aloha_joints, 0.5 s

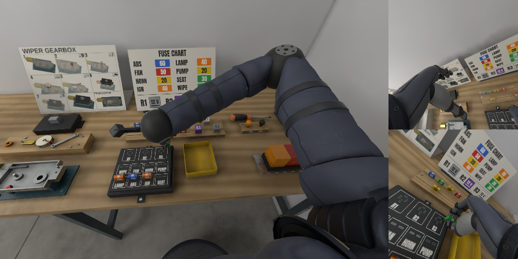R joints 101 22 -105 120 58 -91 115, 475 -46 79, 1 -1 -100, 96 -26 2, 4, tips 15 36 123, 23 55 125, 6 54 126, -10 41 58, -21 40 52. L joints 135 7 -87 44 93 -98 37, 587 59 524, 0 0 -100, -100 0 0, 96, tips 15 12 123, 21 -106 124, 4 -106 125, -13 -107 122, -28 -104 102. Torso joints 656. Base. Head -20 47. Camera 125 -28 508, 64 -23 -73, -34 -94 0
[2.350, 0.119, -1.522, 0.762, 1.617, -1.711, 0.650, 1.00, 0.015, 0.012, 0.123, 0.021, -0.106, 0.124, 0.004, -0.106, 0.125, -0.013, -0.107, 0.122, -0.028, -0.104, 0.102, 1.754, 0.390, -1.835, 2.095, 1.014, -1.591, 2.013, 0.04, 0.015, 0.036, 0.123, 0.023, 0.055, 0.125, 0.006, 0.054, 0.126, -0.010, 0.041, 0.058, -0.021, 0.040, 0.052, 0.656, 0.000, 0.000, 0.000, -0.350, 0.821]

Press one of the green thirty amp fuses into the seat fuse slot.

[2.351, 0.115, -1.522, 0.755, 1.616, -1.712, 0.646, 1.00, 0.015, 0.012, 0.123, 0.021, -0.106, 0.124, 0.004, -0.106, 0.125, -0.013, -0.107, 0.122, -0.028, -0.104, 0.102, 1.728, 0.193, -1.790, 2.253, 1.089, -1.793, 2.321, 0.00, 0.017, 0.052, 0.118, 0.022, 0.047, 0.122, 0.005, 0.045, 0.121, -0.011, 0.043, 0.056, -0.021, 0.042, 0.051, 0.655, 0.000, 0.000, 0.000, -0.350, 0.820]
